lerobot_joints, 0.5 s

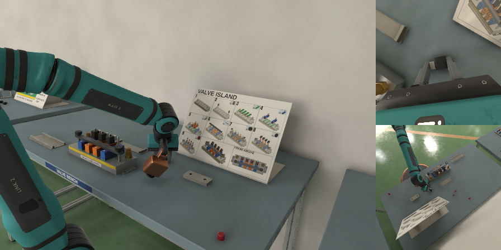R joints 28 -21 137 30 53 105, 455 -110 17, 40 24 -88, 51 -86 0, 39. Camera -385 -568 469, 88 37 -31, 40 -92 4
{"j1.pos": 28.3, "j2.pos": -20.8, "j3.pos": 136.5, "j4.pos": 30.3, "j5.pos": 53.2, "j6.pos": 105.1, "grip.pos": 36}

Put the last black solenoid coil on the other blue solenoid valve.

{"j1.pos": 23.8, "j2.pos": -21.1, "j3.pos": 129.7, "j4.pos": 17.4, "j5.pos": 61.6, "j6.pos": 117.0, "grip.pos": 25}
